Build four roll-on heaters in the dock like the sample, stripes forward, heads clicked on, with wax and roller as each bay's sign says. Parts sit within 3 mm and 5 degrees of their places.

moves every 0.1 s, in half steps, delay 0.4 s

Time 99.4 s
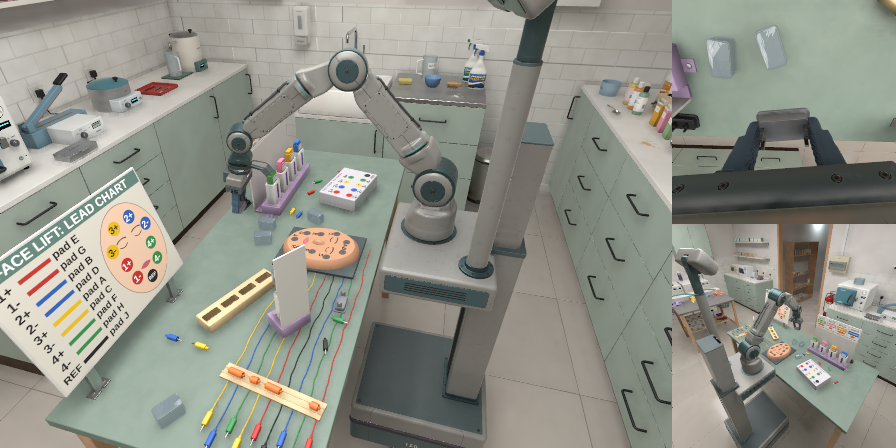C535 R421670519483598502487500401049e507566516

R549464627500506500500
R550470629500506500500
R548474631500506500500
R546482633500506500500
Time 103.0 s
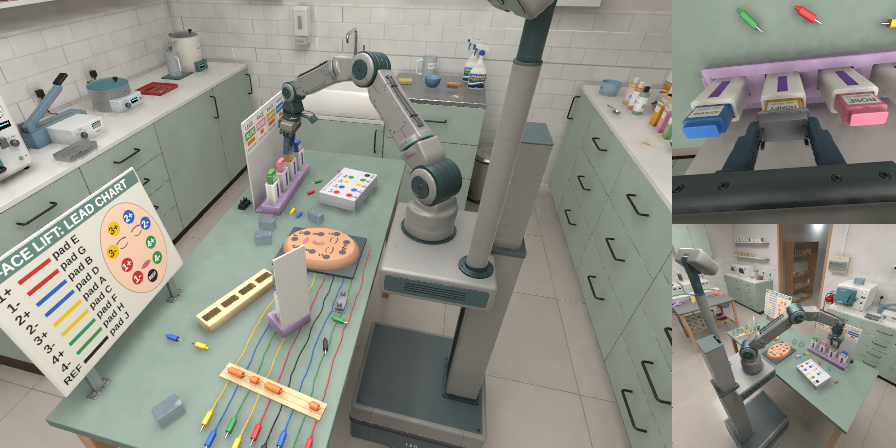C535 R449668612483598504474500403049e522578557

R500502500
R500506500
R502506500
R502502500500500500511
hold
R500500500
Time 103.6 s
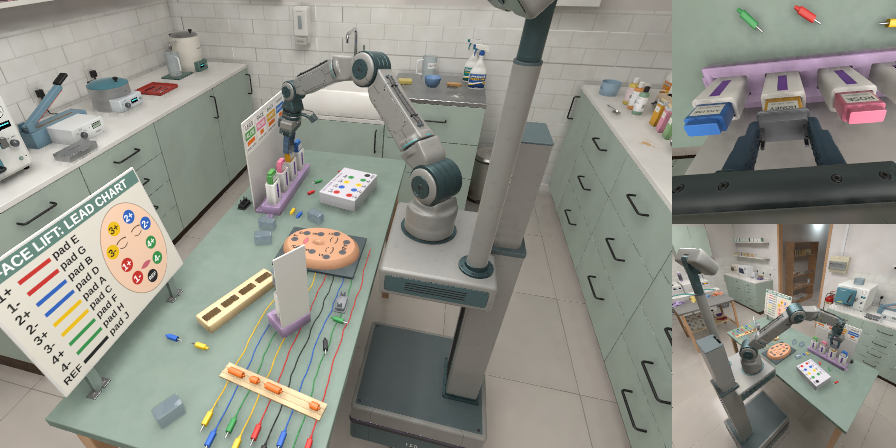C535 R449668612483598504474500403049e522578557

hold
hold
hold
R500478500
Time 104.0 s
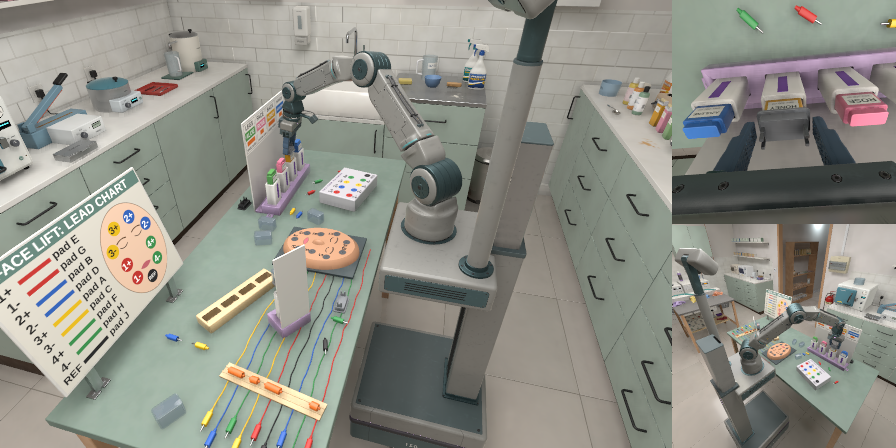C535 R449669612483598504474500403060e522578557

R500458498
R502448494
R506456486
R505464460500500498500
R506470428
R507480392500498498500
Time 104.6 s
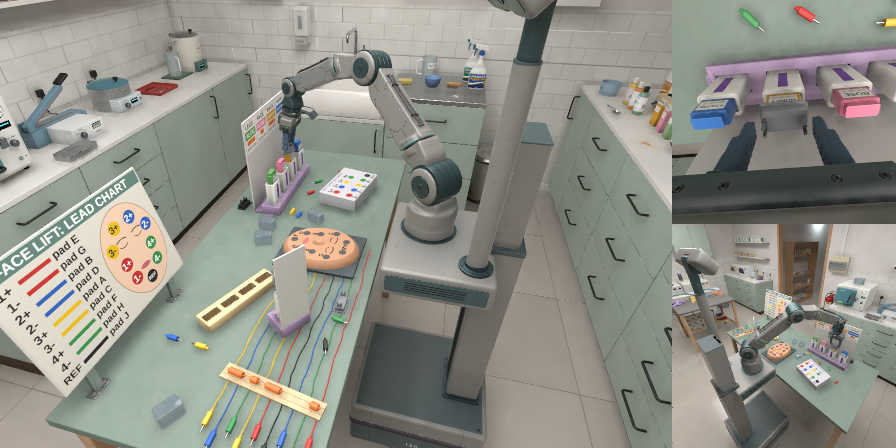C535 R449664612483598504474500403060e523577557

R509492372
R512502362498498498500
R514508360498498498512
R520514359498498496500
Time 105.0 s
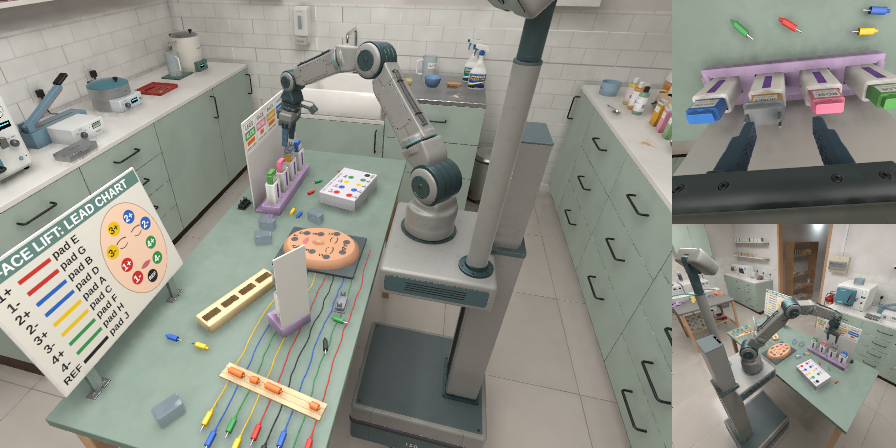C535 R450657602484599504474500403060e525570551

R522518361
R526520361
R528522363500498498500
R532522363
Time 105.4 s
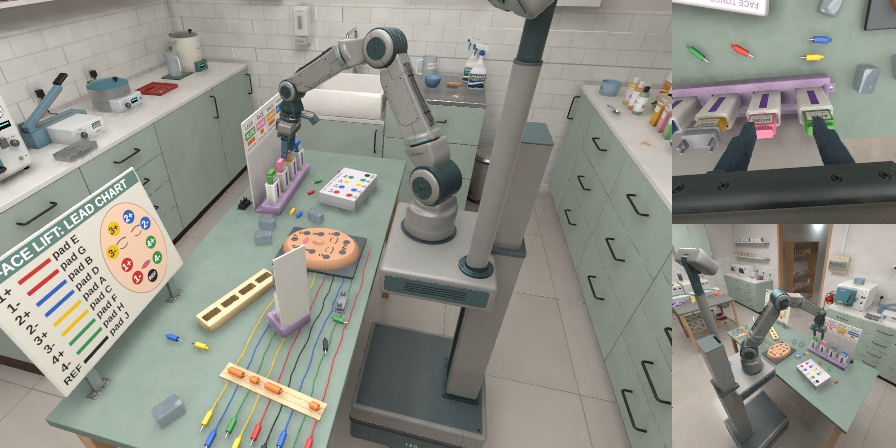C535 R453657575485599504476500403060e530559536

R534524365498498496500
R538526365
R540528367498498498500
R542528367
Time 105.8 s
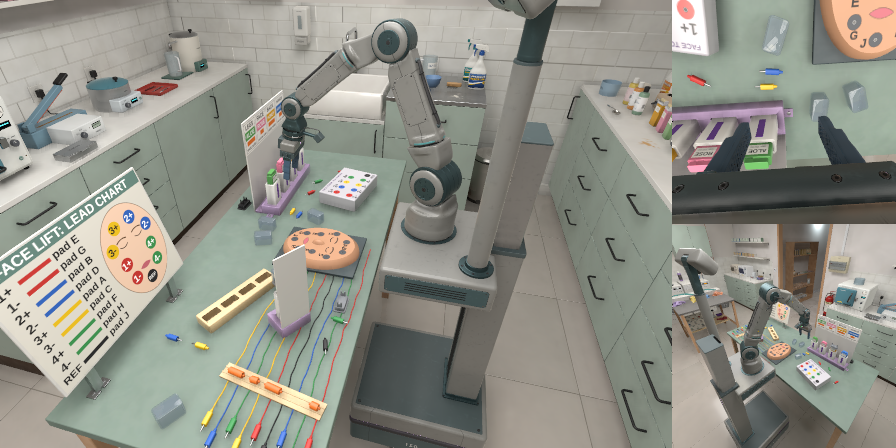C535 R459661547486599504477501403072e534552523

R544528369500498498500
R546530371
R548532371498498496500
R550534371
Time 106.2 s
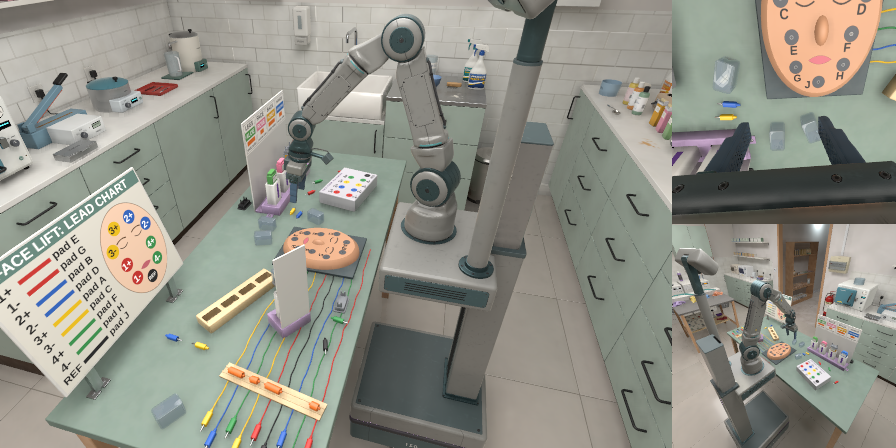C535 R467667520488599503478500403072e538548512

R553536373
R557538374500498498500
R559538376
R559542376498498498500
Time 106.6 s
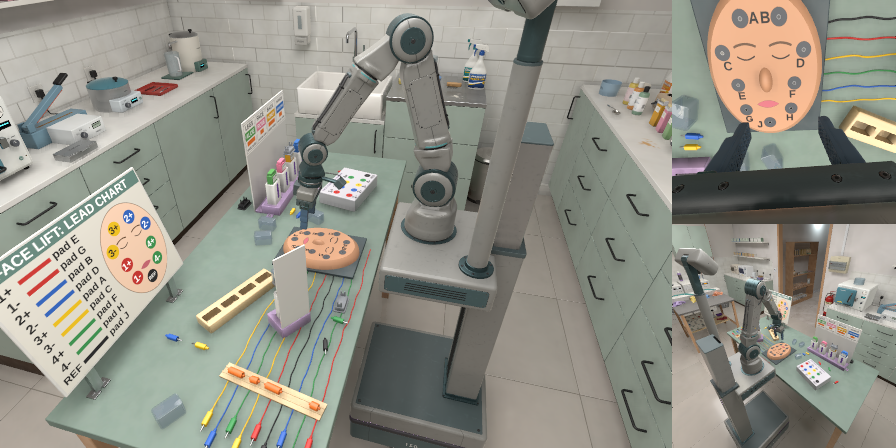C535 R477673494489599503478500402072e540547503

R559544380
R557548392
R552548409498500498500
R536544437
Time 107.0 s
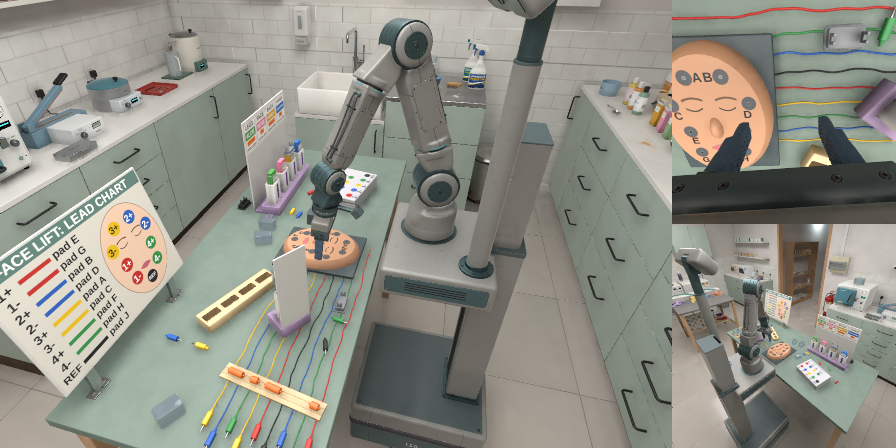C535 R488680469490599503480501402072e536548494

R521536463
R510522484
hold
hold
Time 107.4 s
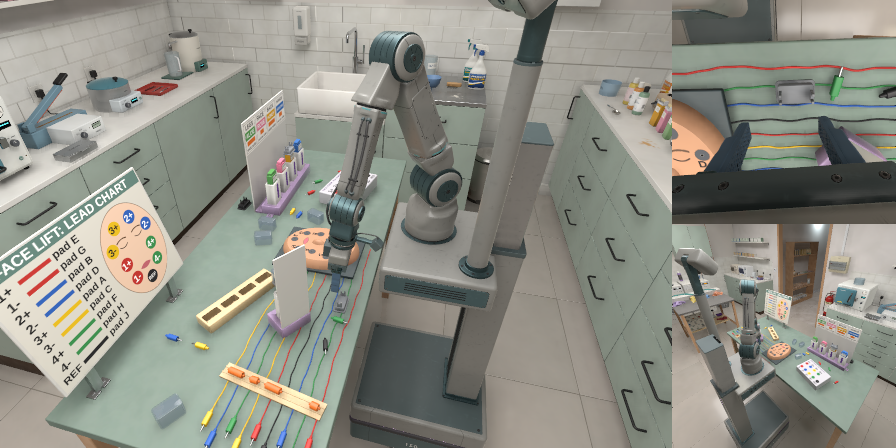C535 R499690449491600502480501402072e530552481

hold
hold
R496516502500504500500
R494534502500508500489
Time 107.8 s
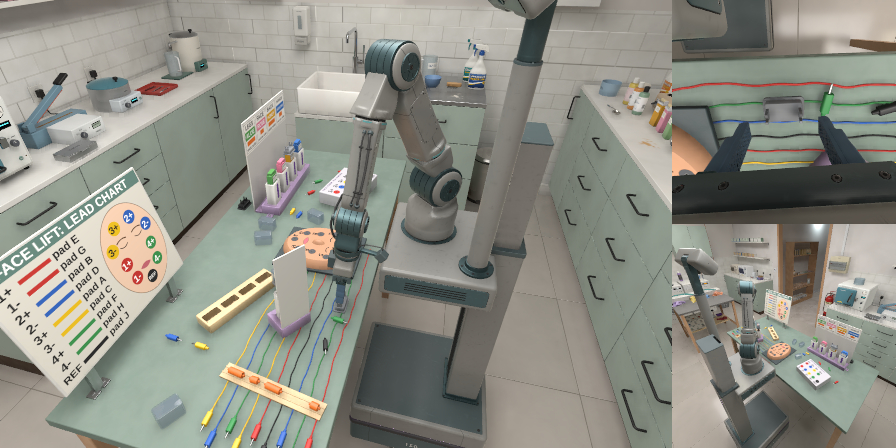C535 R501694446492600502480500402072e528555474

R494546500500508500500
R498546498500506500500
R500540500
R500532500
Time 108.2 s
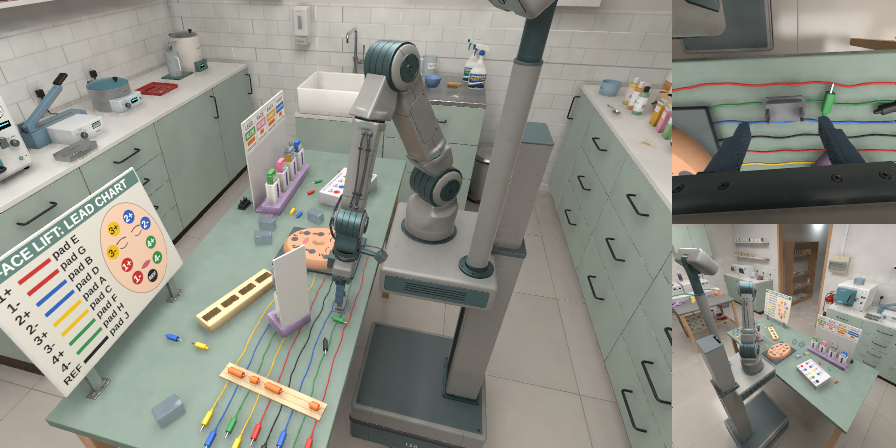C535 R501695446492600502478500402072e527555473

R500518500
R500508502
R500500502
hold
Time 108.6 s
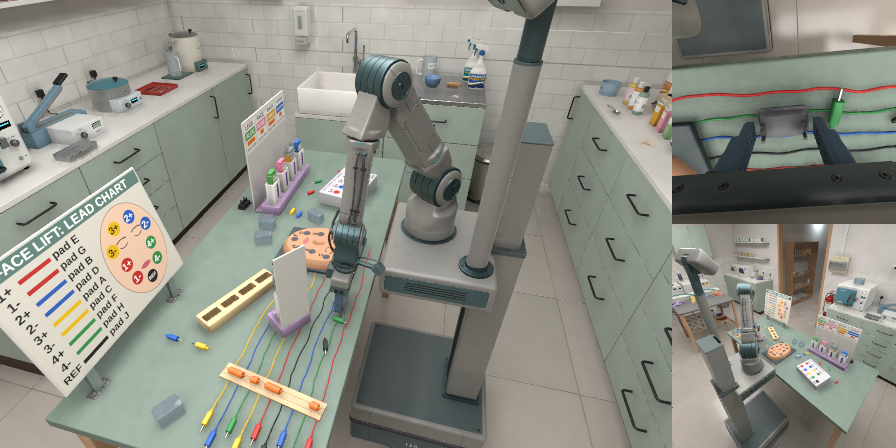C535 R500704446492600502475500403061e523561464

R500500500500500500460
R500500500500500500460
R500500500500500500460
R500500500500500500490
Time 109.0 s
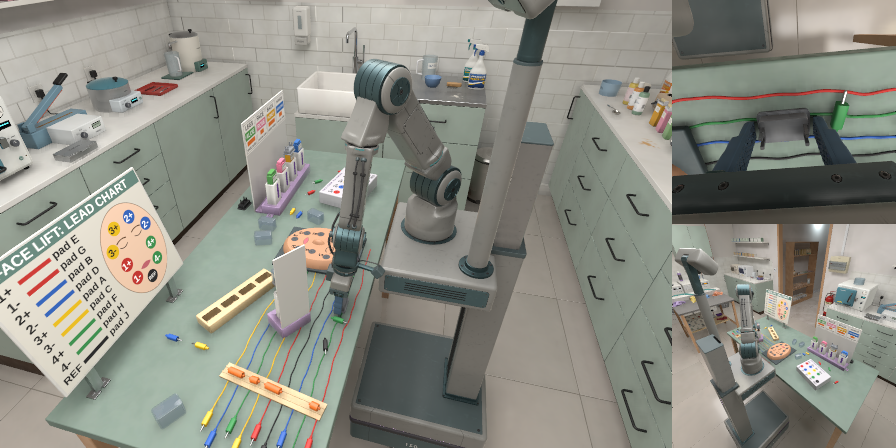C535 R500706446492600502475500403061e522562462

R500500500500500500490
R500500500500500500490
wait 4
R500478502
R498454506e512470556
R489428526e521454593
R477416551e531452611
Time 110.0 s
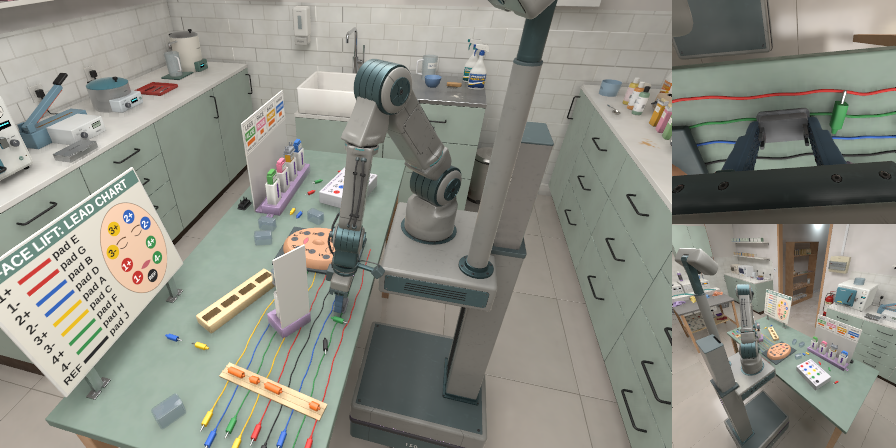C535 R500706446492600502475500403049e522562462

R462414577
R455420593
R449430605
R445438612
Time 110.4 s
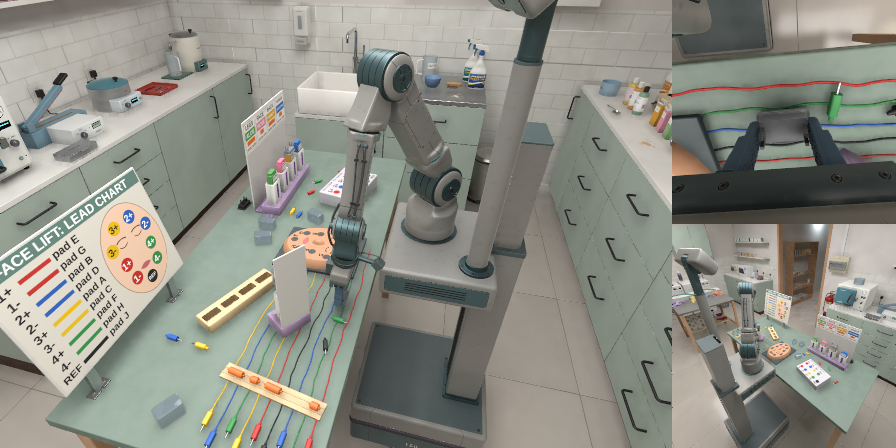C535 R500698448492600502475500403049e524557471

R445446614
R443450616
R443454618
R441456620
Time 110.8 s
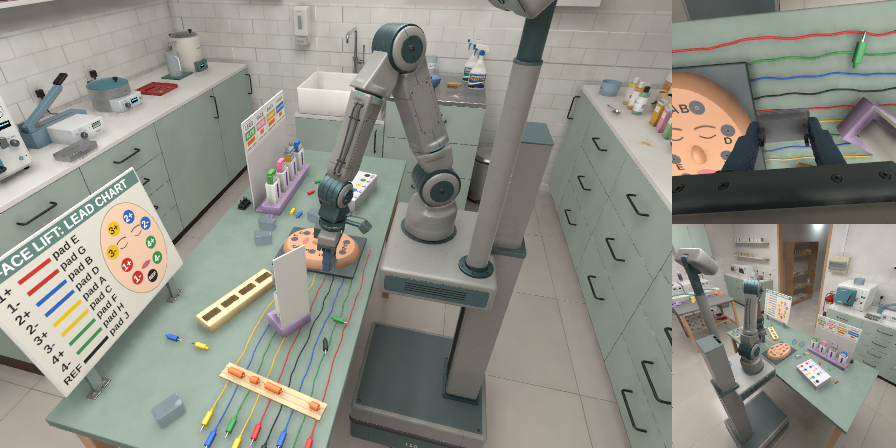C535 R491682465492600502475499403049e534549492

R441460620
R441464620
R439468620
R439470620500502500500
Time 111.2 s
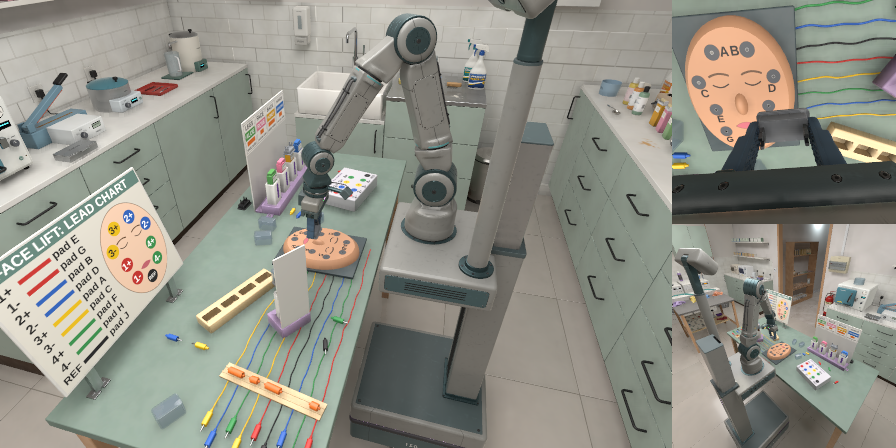C535 R479671487492600502475499403049e541547501

R439474622
R441476622
R439480622e462528561
R439482622
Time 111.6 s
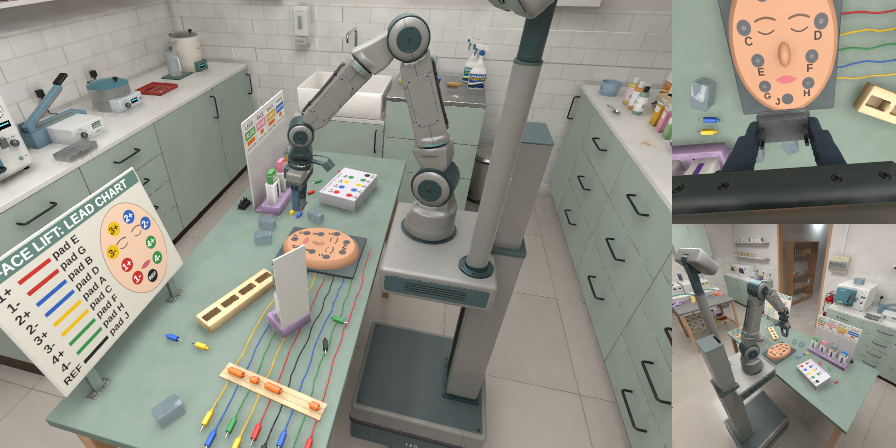C535 R467664511492600502475499403049e539548508

R439488624
R439494620
R445506610
R453516597
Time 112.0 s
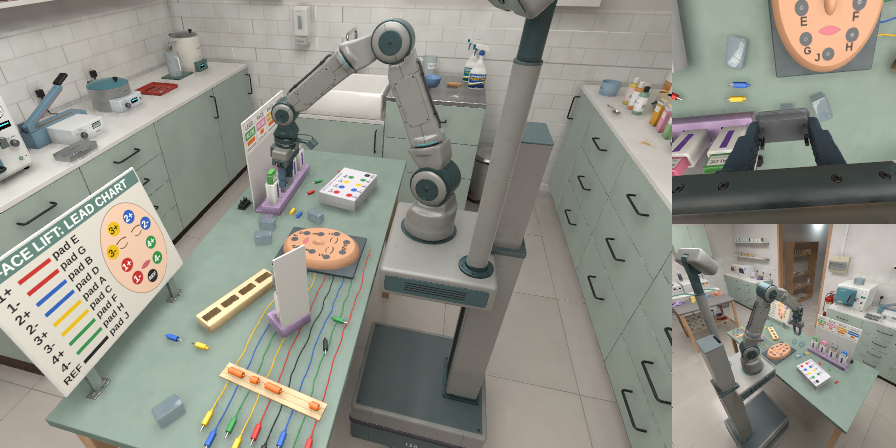C535 R455659535492600501474499403049e532552519

R468526567
R481528537
R492520514
hold
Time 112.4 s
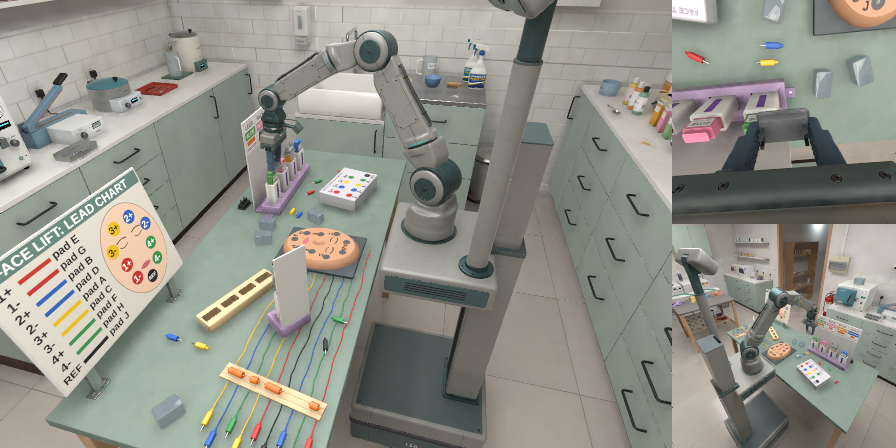C535 R442658559492600501474499403049e522561532

hold
hold
R500508498
R502518498
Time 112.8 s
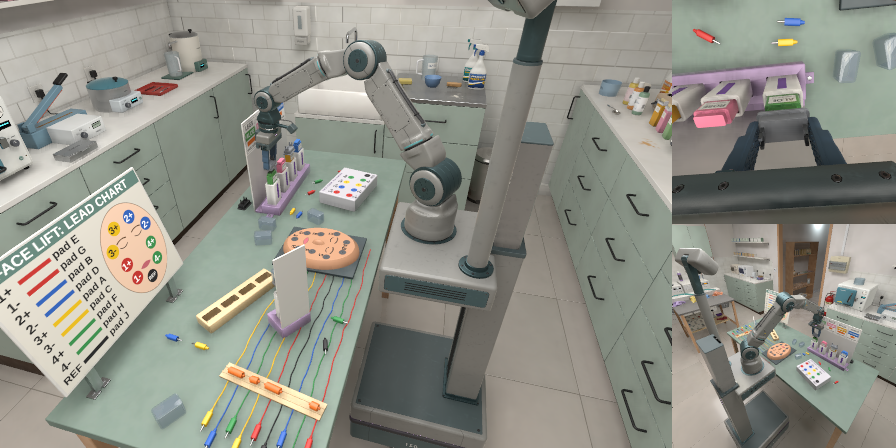C535 R438663569492600501474499403049e517567538

R502526498
R502526498
R500524500
R500522500
R500526500
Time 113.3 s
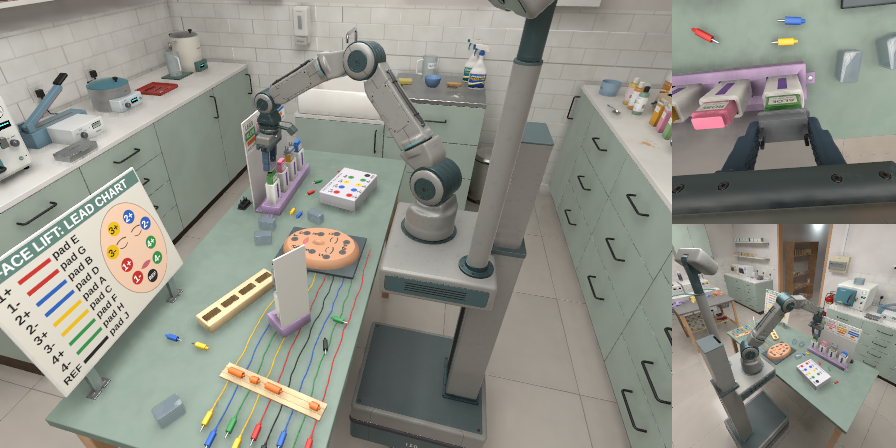C535 R438665569491600502474499403049e516567538

R500532500
hold
hold
R500516500
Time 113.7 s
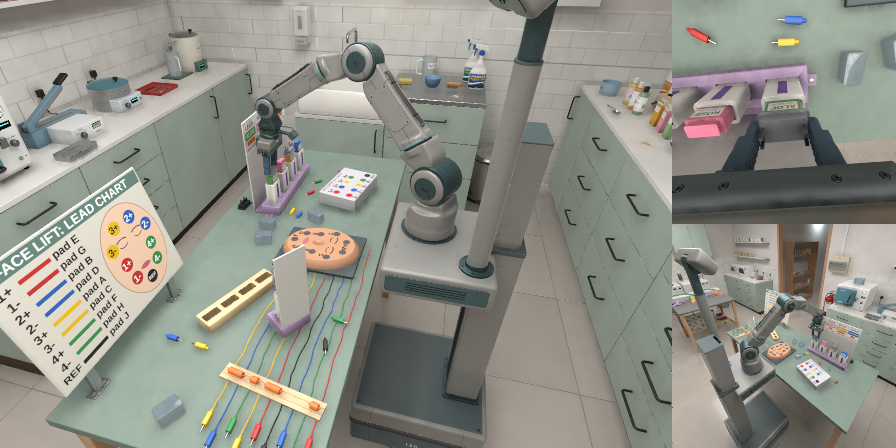C535 R438668569491600502474499403049e515568538

R500506500
R500498498
R500492498
R500490498
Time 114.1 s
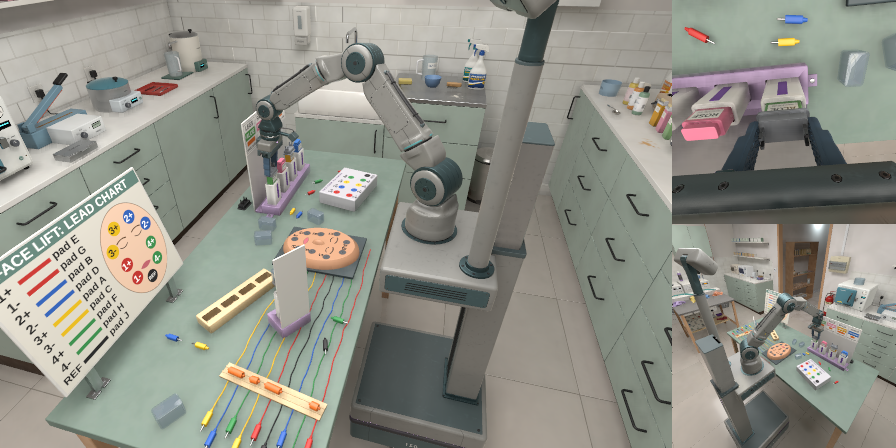C535 R438669569491600502474500403049e515569539

hold
hold
hold
R500504500
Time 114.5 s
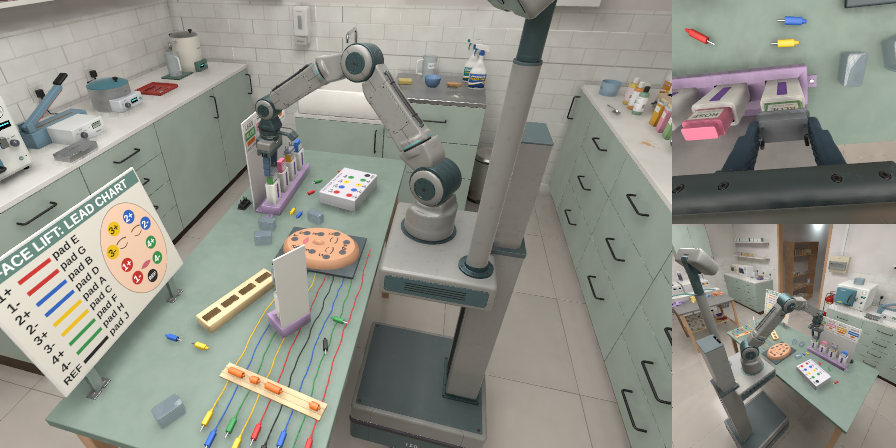C535 R438669568492600502474499403049e515569538

R500506500
R500506500
R500502500500500500511
hold
hold
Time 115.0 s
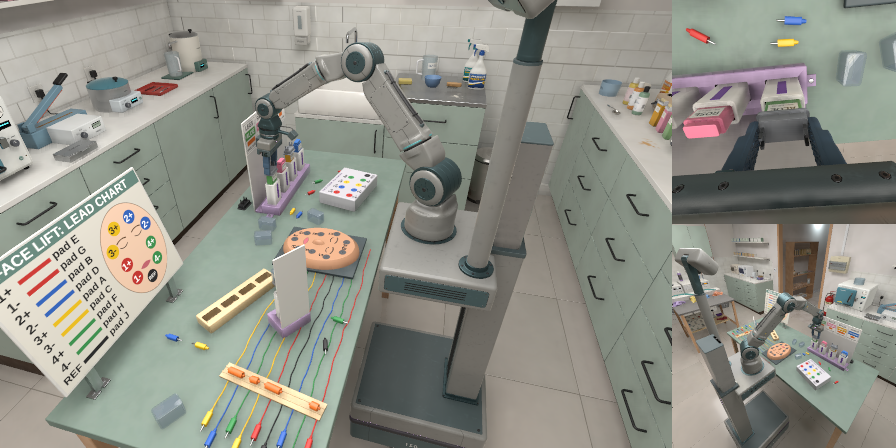C535 R438668568491600502474499403049e515568538

hold
hold
hold
R500478500
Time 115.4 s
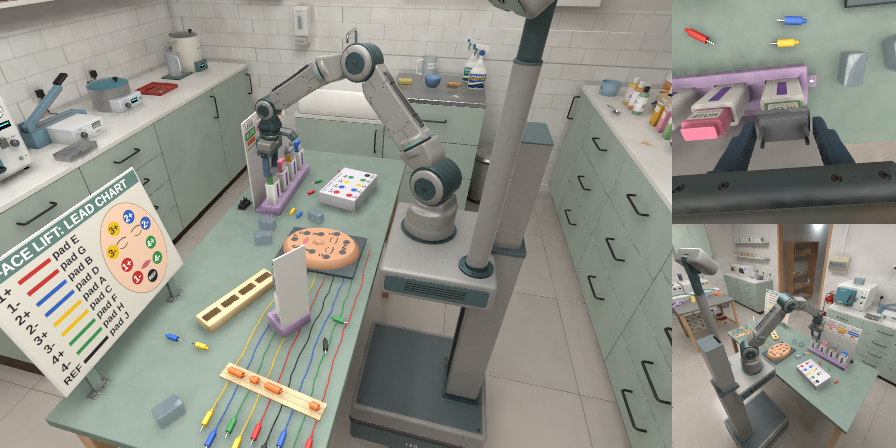C535 R438669568491600502474499403060e515569538

R500458500
R498450496500504500500
R496458490500508502500
R485466470502522506500
R475472449504536510500
R462482429508548516500
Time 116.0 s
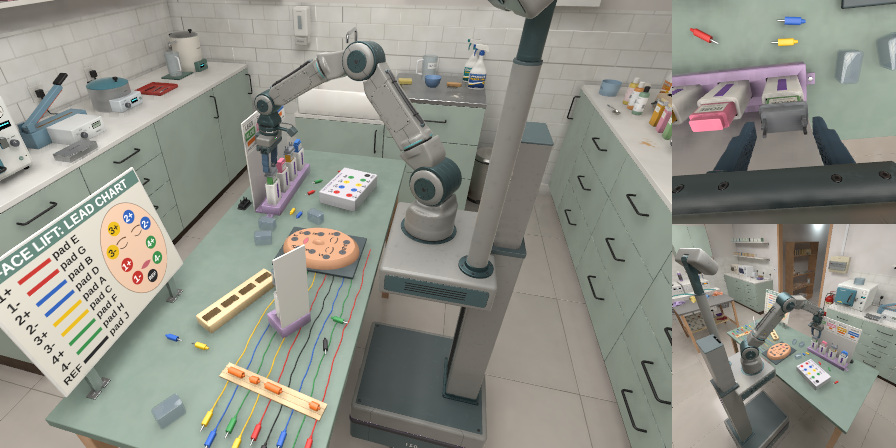C535 R438664568491600502474499403060e516567538

R452494425512554518500
R446508429515556520500
R442520436517556520488
R437534448521556521500
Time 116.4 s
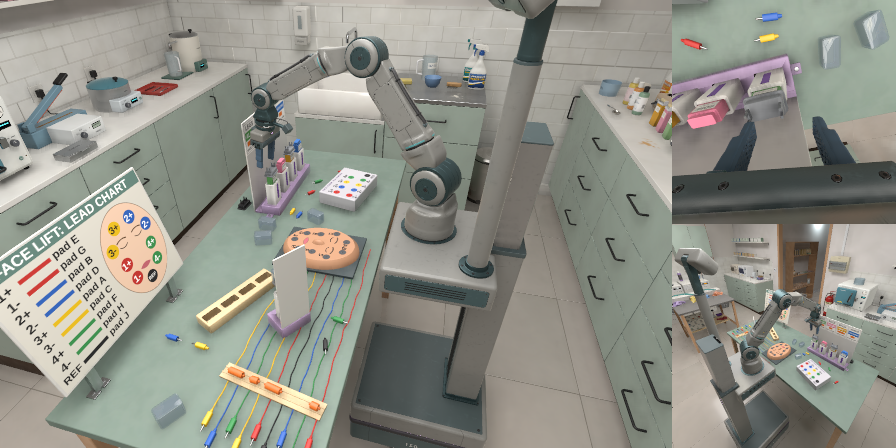C535 R434657561487599505457499410060e518564532

R435546460525554519500
R433560480528554517500
R434568500528554515500
R439572524528554511500e404602439
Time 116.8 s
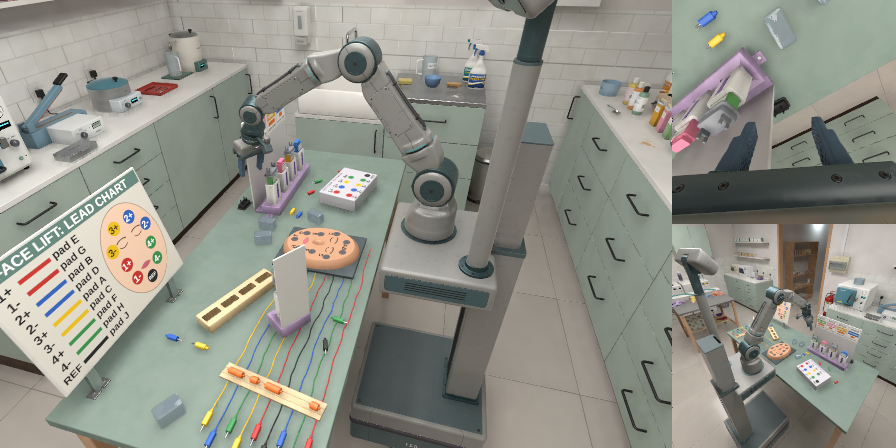C535 R423659548480595522426500433048e513562517

R449572541528554509500e409616458
R464570563528556505500
R476566573526558503500
R494558580522558499500
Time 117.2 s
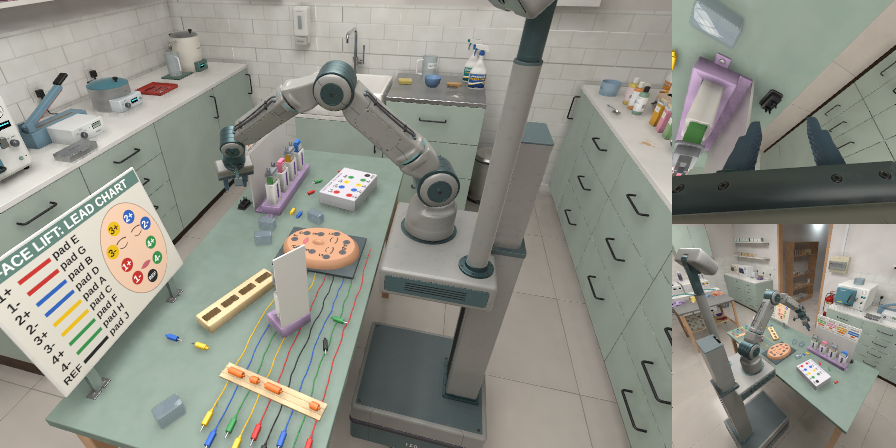C535 R410671544482587546407500464048e497573500

R508552578520554499500
R518538564516542498500
R519526543510528498500
R513512522504514500500
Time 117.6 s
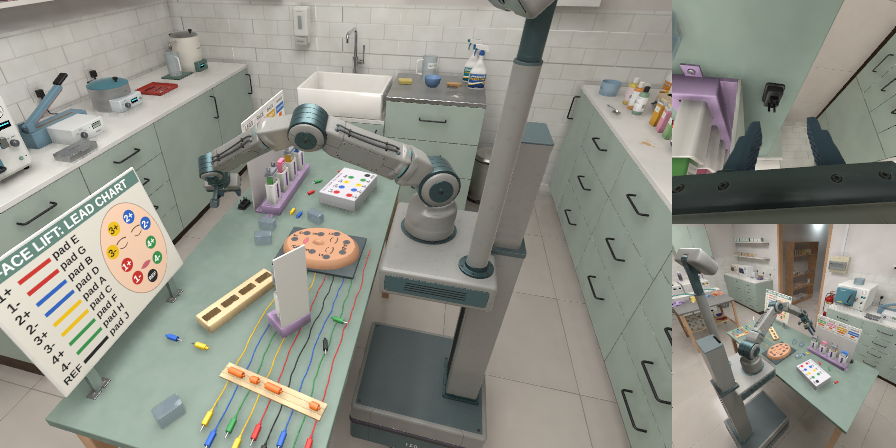C535 R403685556502576565400500503048e480598495

R506504510502506500500
hold
hold
hold
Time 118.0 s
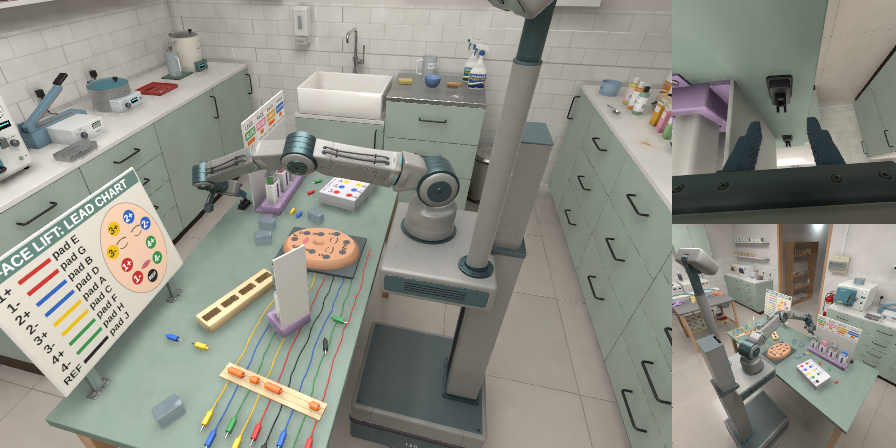C535 R406692568521570568405500530048e473619502

R504514510
R506532516500502500492
R508548518
R504550512
R502544506
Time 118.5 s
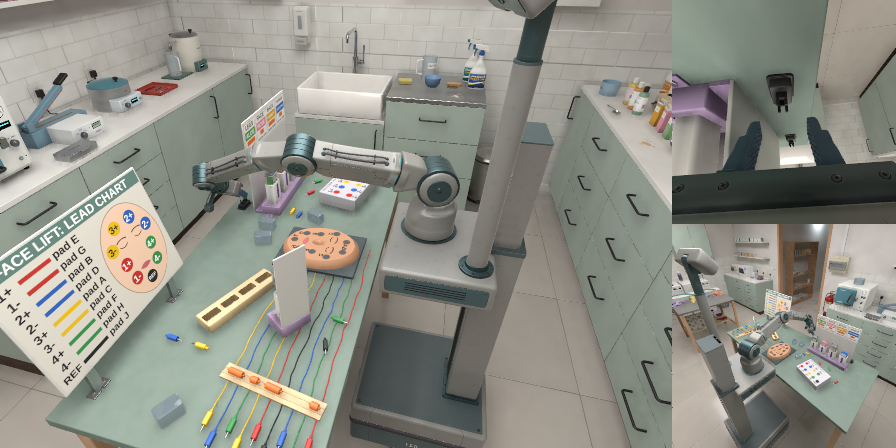C535 R407692568522569568405500531048e472621503

R500536502
R500522500
R500508500
hold
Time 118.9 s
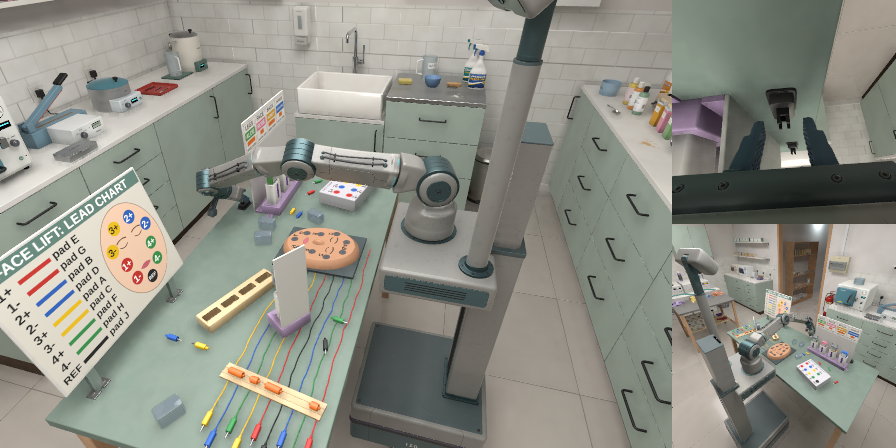C535 R408700571523569568405500532040e472626505

R500500500500500500460
hold
hold
hold
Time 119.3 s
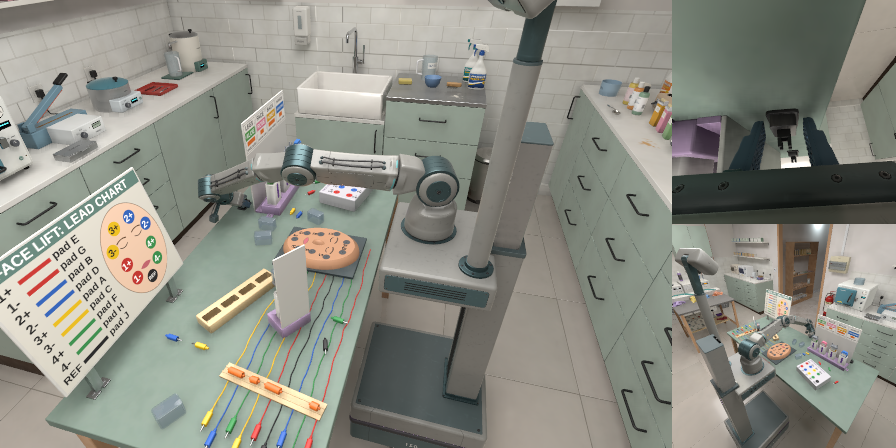C535 R408705571523569568405500532040e471630506

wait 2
R500482498
R500466494
R495456470
R492464444
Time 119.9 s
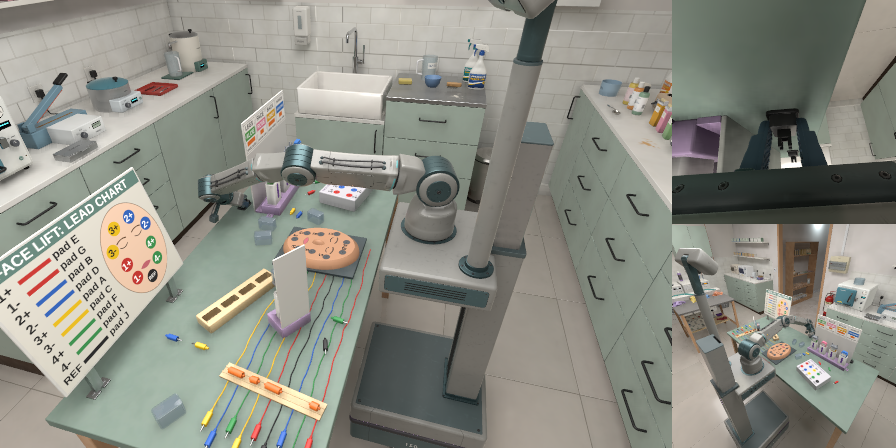C535 R408705571523569568405500532026e471630506

R485476408
R485488388
R483504386
R485516402
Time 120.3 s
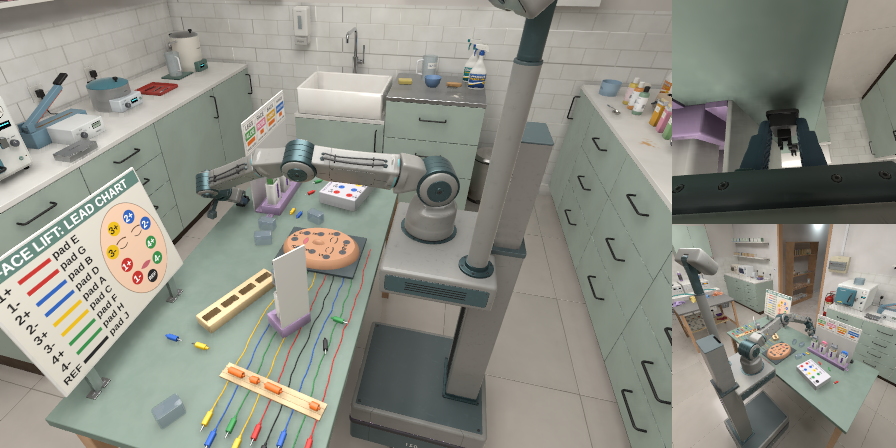C535 R407699568523570568405500532026e472626504

R490526434
R495528462
R498518484
hold
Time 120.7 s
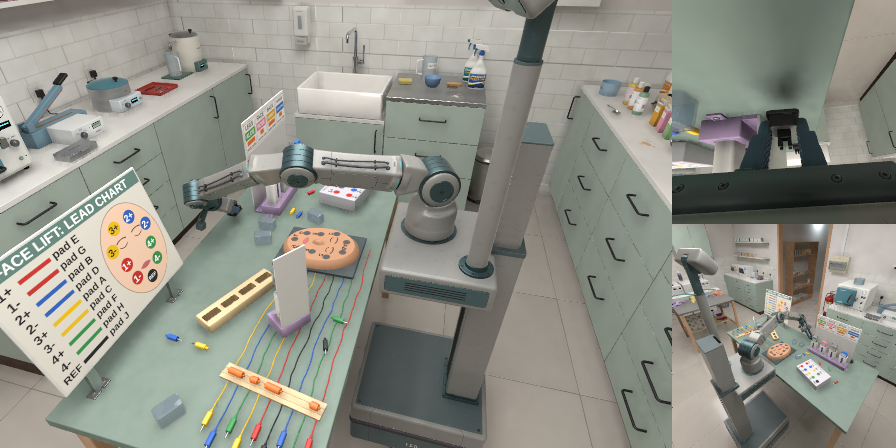C535 R404697547523569568405500532026e472624493

R500500500
hold
hold
R500502500
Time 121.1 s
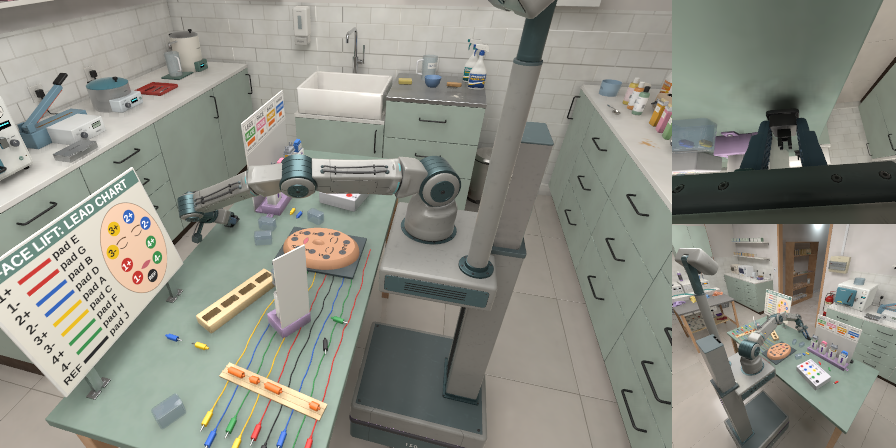C535 R403702540523569568405500532026e471630489

R500506500
R500510500
R500512500
R500512500
R500512500
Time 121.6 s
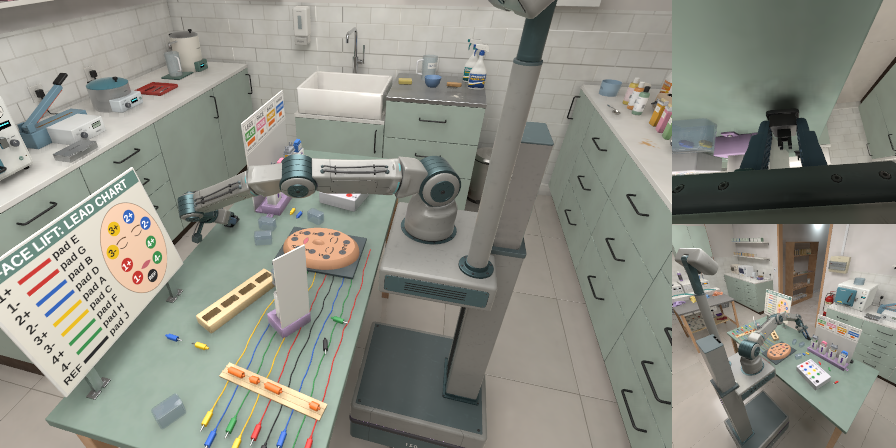C535 R403702540523569568405500532026e471630490

R500510500
R500510500
R500500500
hold
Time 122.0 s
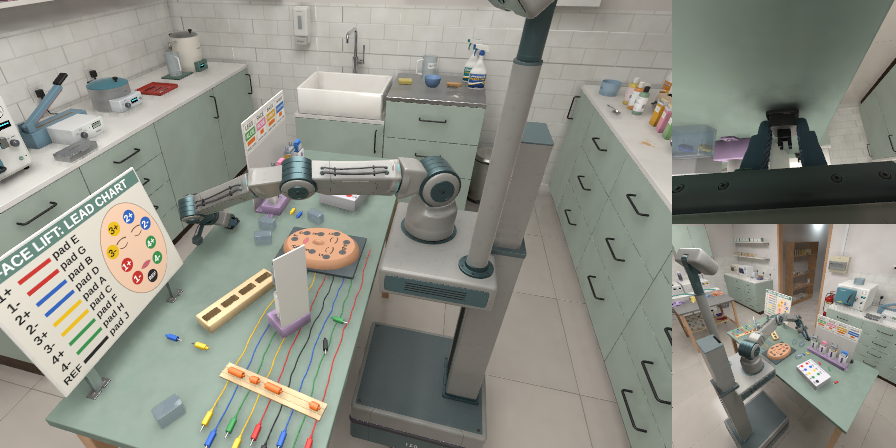C535 R403704540523569568405500532026e471631490

hold
hold
hold
hold
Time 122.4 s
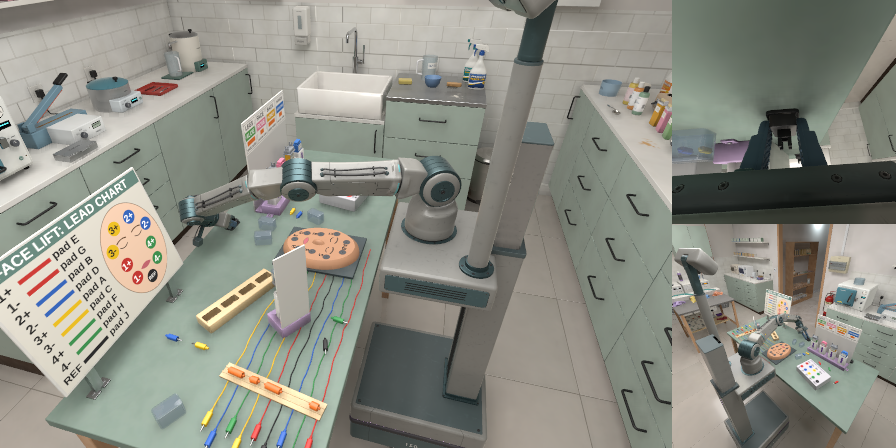C535 R403705540523569568405500532026e471632490

R500500500500500500514
hold
hold
hold
hold
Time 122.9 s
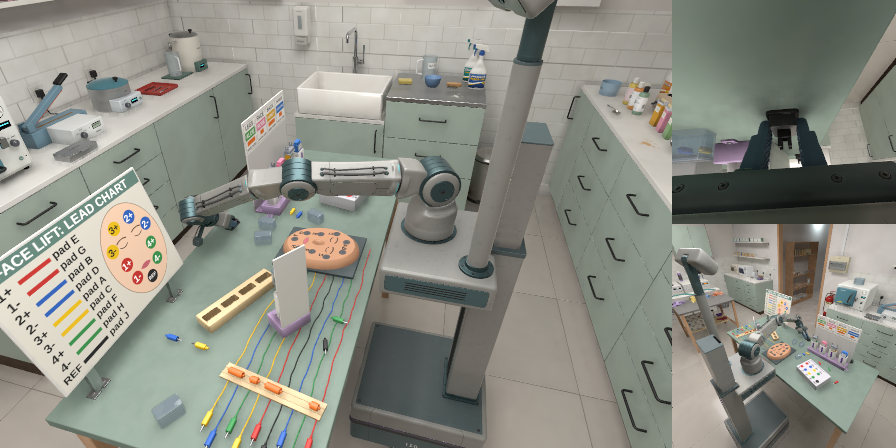C535 R403705540523569568405500532026e471632490

hold
R500476502
R500454502
R500436500500498500500
R502438500498494500500
R498450502492480502500
R496466506486466502500
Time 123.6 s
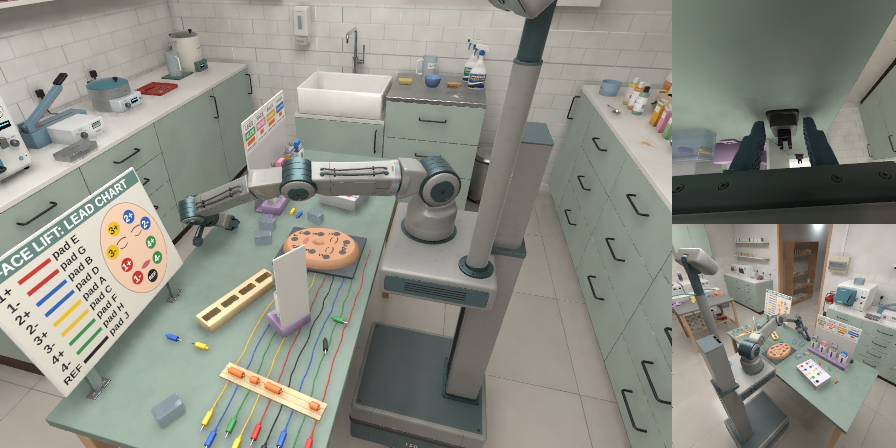C535 R403704540523569568405500532040e471631490

R494478506478446501500
R492484506472432501532
R496488506468424499500
R498494504468422495500
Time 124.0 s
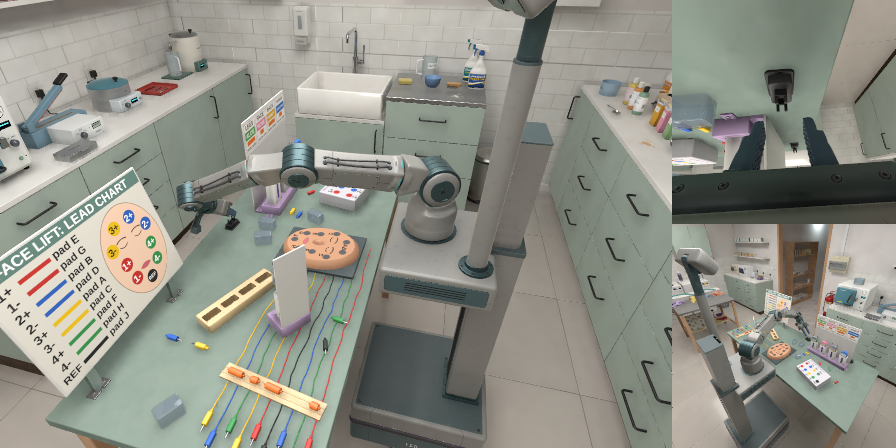C535 R403692540519571568404500526040e473619488

R498498502470420489500
R500500502472420485500
R502502502473420481500
R504506504473422479500
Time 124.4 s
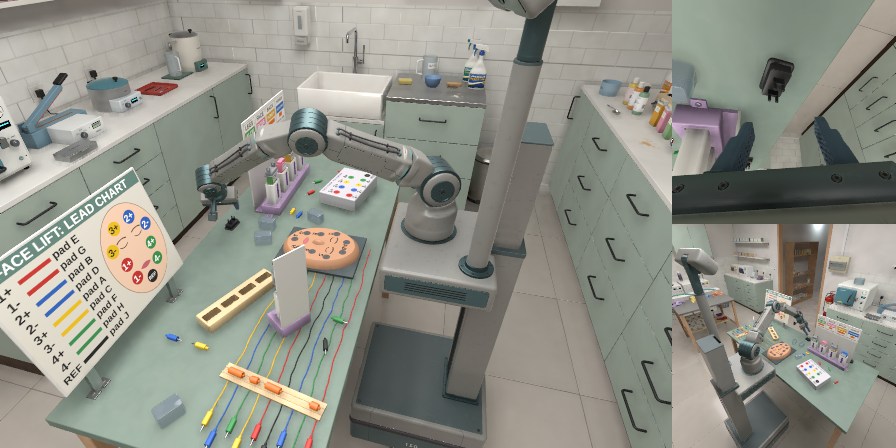C535 R402689541491582556401501483072e481596491

R506512504477428477500e517520618
R508516504483436476500e509534596
R506522502490452482500
R504524502494468488500
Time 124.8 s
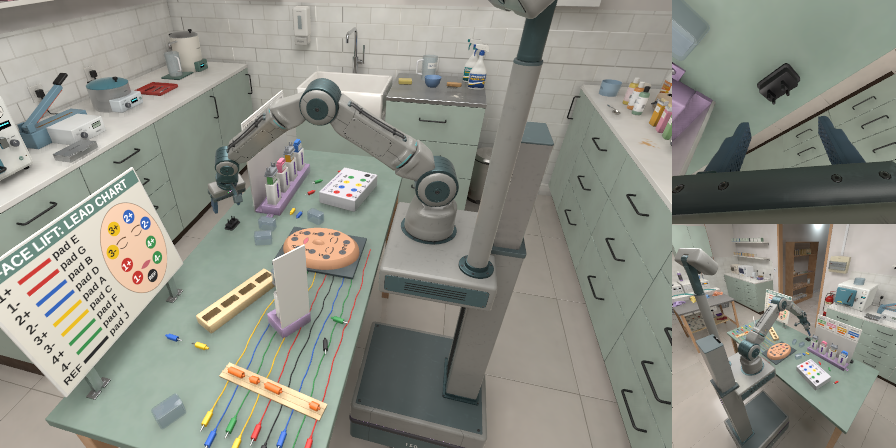C535 R402689541476593529425502434072e488585511

R502518502496484494500
hold
hold
hold
